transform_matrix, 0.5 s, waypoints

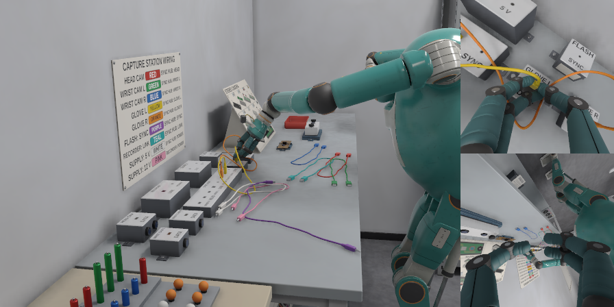R 220 -596 983, 15 73 -67, -88 40 24, 19, tips 0 -18 129, 12 17 131, -12 17 131. L 659 52 857, 59 19 -78, 51 -84 18, 0, tips 0 8 144, 12 -12 147, -12 4 141. Base. Camera 228 1692 1275, 26 -94 -24, -96 -26 -3
right matrix: -0.443 -0.884 0.147 0.220 -0.553 0.399 0.731 -0.596 -0.705 0.243 -0.666 0.983; gripper: 0.019; thumb: 0.000 -0.018 0.129; index: 0.012 0.017 0.131; middle: -0.012 0.017 0.131
left matrix: 0.625 0.510 0.591 0.659 0.505 -0.841 0.192 0.052 0.595 0.179 -0.784 0.857; gripper: 0.000; thumb: 0.000 0.008 0.144; index: 0.012 -0.012 0.147; middle: -0.012 0.004 0.141
base: 0.000 0.000 0.000

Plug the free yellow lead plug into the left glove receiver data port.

right matrix: -0.443 -0.884 0.147 0.221 -0.553 0.399 0.731 -0.596 -0.705 0.243 -0.666 0.984; gripper: 0.018
left matrix: 0.628 0.510 0.587 0.659 0.506 -0.842 0.190 0.053 0.591 0.177 -0.787 0.842; thumb: 0.000 -0.018 0.128; index: 0.012 0.023 0.125; middle: -0.012 0.018 0.132
